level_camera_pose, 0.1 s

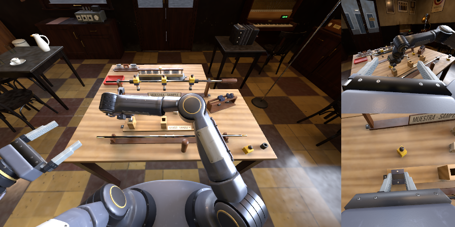R -240 536 446, -3 87 49, 100 2 2, 33. L -338 343 198, 51 12 85, 84 14 -53, 110. Base. Head 0 50. Camera 675, 0 77 64, 100 0 0
R440634361497587549600502502033 L416586300551512585584514447110 B500500500 E500500

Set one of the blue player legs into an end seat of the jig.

R440636362498588548600501502023
